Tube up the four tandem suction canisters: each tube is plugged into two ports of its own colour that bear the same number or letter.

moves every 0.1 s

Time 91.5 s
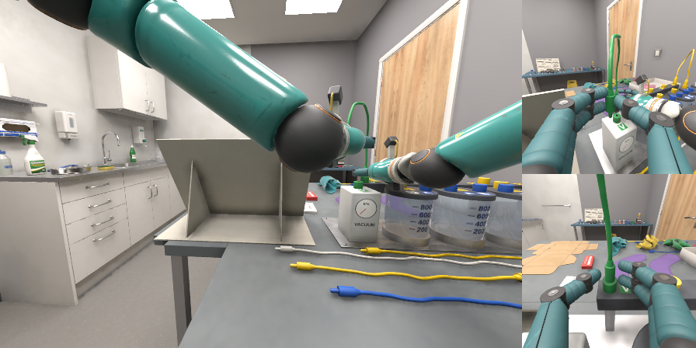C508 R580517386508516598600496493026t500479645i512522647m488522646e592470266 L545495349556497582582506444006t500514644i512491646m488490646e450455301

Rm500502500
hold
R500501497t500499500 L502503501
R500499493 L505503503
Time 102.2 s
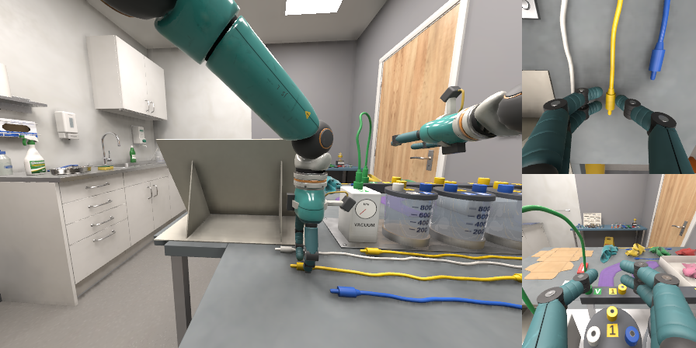C508 R594494368508516598600496493031t500476645i512523647m488524646e609449247 L522555332500600500488500401019t500518645i512483646m488482646e470457296

L500508500e498508503
L500505500t500497500i500503500m500503500
Lm500504500
Lt500496500i500504500
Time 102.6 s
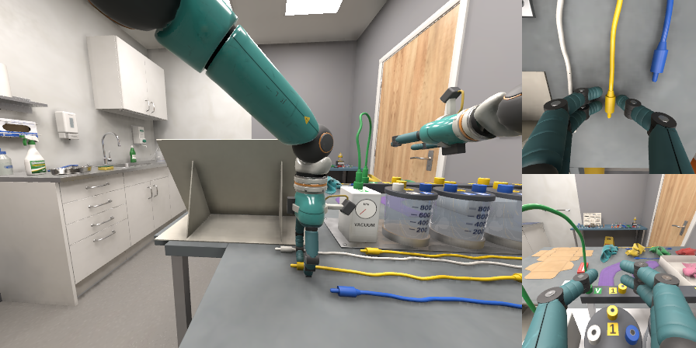C508 R594495368508516598600496493031t500476645i512523647m488524646e609449248 L522555332500600500489500401017t500518645i512484646m488484646e469459297

Li500504500m500504500
Lt500496501m500504501
Li500504501
Lt500496500i500504500m500504500
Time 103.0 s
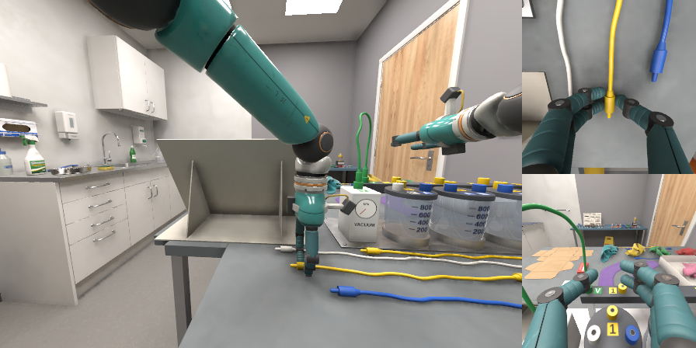C508 R594495368508516598600496493031t500476645i512523647m488524646e609449248 L522555332500600500489500401012t500517646i512487646m488487647e469459297

L499506501t500500499i500504501m500500499
Li500505500
Lt500499500i500500499m500501500
Lt500487496i500506497m500509497
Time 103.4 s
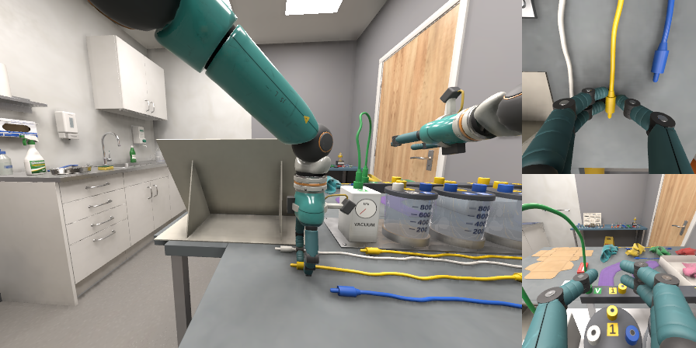C508 R594494368508516598600496493031t500476645i512523647m488524646e609449248 L522555332500600500489500401011t500518645i512491646m488487646e469459297

Lt500477490i500514493m500517493
Lt500471484i500520489m500522489
Li500521490
Lm500521490
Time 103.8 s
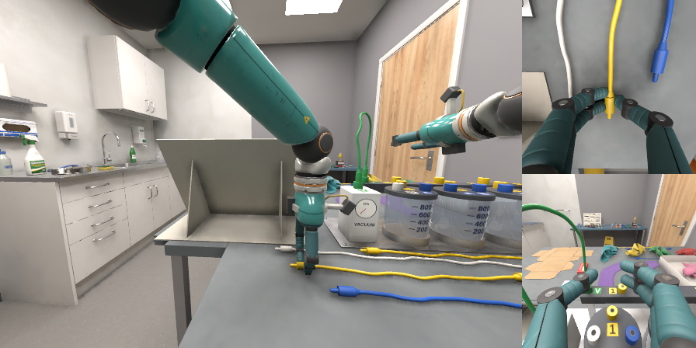C508 R594494368508516598600496493031t500476645i512523647m488524646e609449248 L522555332500600500489500401006t500514644i512492645m488489646e469459297

Lt500474486i500520490
hold
R500501500t500496500i500504500m500504500
R500503496 L499501500
R500506491500499500500 L499497500
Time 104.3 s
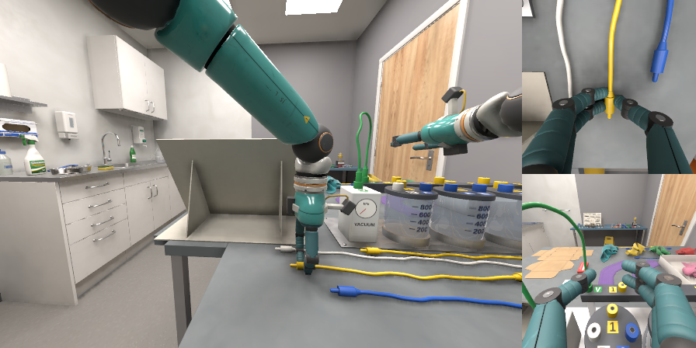C508 R594495366507516598600496493037t500473645i512526647m488527646e609449247 L522555332500600500489500401006t500514644i512492646m488489646e469458297

R499512481500498501500m500501500 L499489500
R498517471500497501500 L501479501501501499500
R498521464500497501500 L507467502503501496500
R497524462500497501500 L513458503504501492500
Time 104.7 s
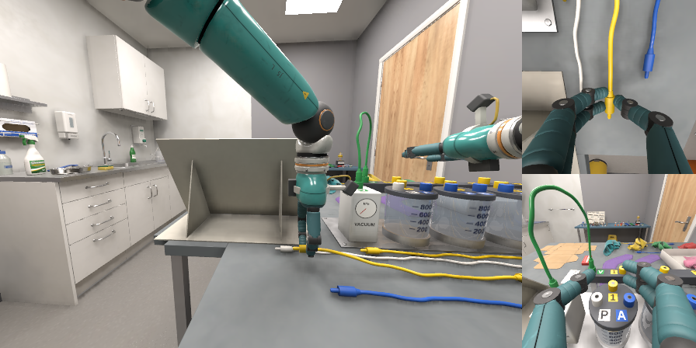C508 R593503353503516599600497497038t500472645i512527647m488528646e616451240 L524544333505600503488504401006t500514644i512492646m488489646e467452296

R497522466500497501500 L518453505506502489500
R498518472500497500500 L522452506508503486500e487469493
R498514477500497500500e508504488 L524450507509504485500
R498514479500498501500 L525449507509504485500
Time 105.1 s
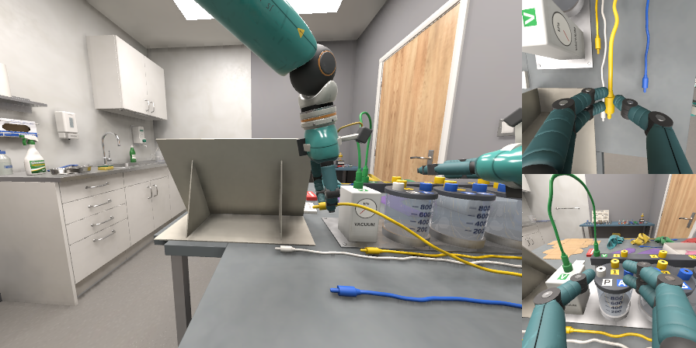C508 R592510341499516599600498501038t500472645i512527647m488528646e621454233 L534522336525596515485519403006t500514644i512492646m488489646e461439293

R498513481500498501500 L525449508509504484500
R499513481 L523451509509504484500
R499513479500498500500 L521452513509503484500
R498514477500498500500 L519454517509503483500
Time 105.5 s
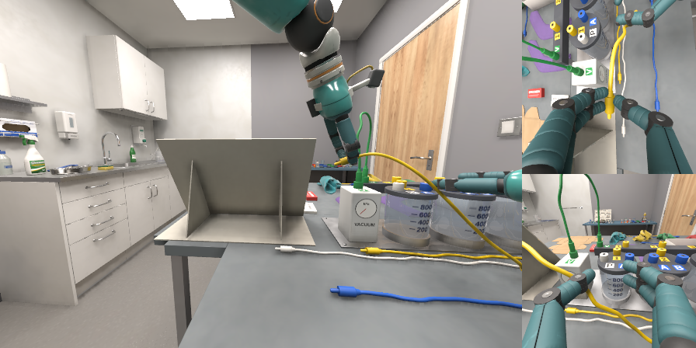C508 R592516332497516599600498504038t500472645i512527647m488528646e624457228 L545500341548584525487536408006t500514644i512492646m488489646e454432291

R498517474500498501500 L516455519508502483500e487496500
R498518472500497501500 L512453519506501485500e488497500
R499516473500497501500 L508451513504501490500e492495498
R499517475499498501500 L503453506502500495500
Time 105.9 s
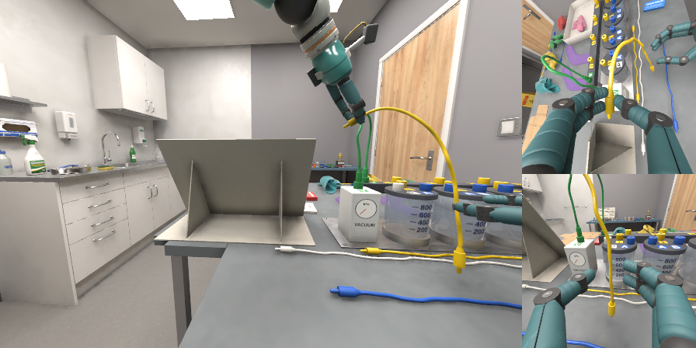C508 R591523320493516598600499507038t500472645i512527647m488528646e627461222 L550479347563571531492545411006t500514644i512492646m488489646e450430291

R498513478500498500500 L502451502
R499512479500498500500e506511486 L500456501
R499510483500498501500 L500464500
R499509487 L501469500
